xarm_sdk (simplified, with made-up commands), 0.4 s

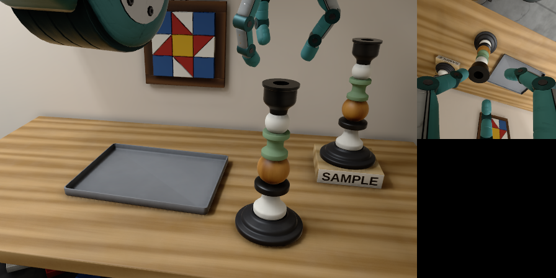R 634 -129 1164, 20 5 -98, -3 100 5, 69, tips 0 -43 152, 37 21 152, -37 21 152. Base. Camera 129 -210 1249, 87 30 -40, 33 -94 1
arm.set_servo_cartesian([634.3, -129.0, 1163.6, 177.3, 11.7, -178.7])
arm.set_gripper_position(396)
arm.move_thumb(0.0, -42.7, 152.4)
arm.move_index(36.9, 21.3, 152.1)
arm.move_middle(-37.1, 21.4, 152.1)
base.move(0.0, 0.0, 0.0)

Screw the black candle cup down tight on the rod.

arm.set_servo_cartesian([584.6, -117.6, 1169.9, 184.0, 10.9, -147.4])
arm.set_gripper_position(397)
arm.move_thumb(0.0, -42.4, 152.2)
arm.move_index(37.5, 21.0, 152.2)
arm.move_middle(-36.8, 21.6, 152.1)
